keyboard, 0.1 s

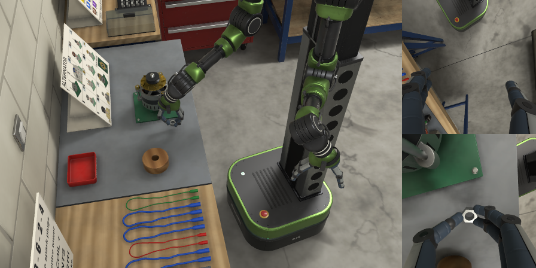R -159 1399 1267, 4 100 0, 100 -4 0, 15, tips 0 -18 144, 12 16 146, -12 13 146. L 340 1183 814, 0 100 0, 96 0 -28, 126, tips 0 75 145, 12 -74 147, -12 -74 147. Base. Camera 1439, -2 76 65, 100 3 0

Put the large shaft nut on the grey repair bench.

R> f5 x15
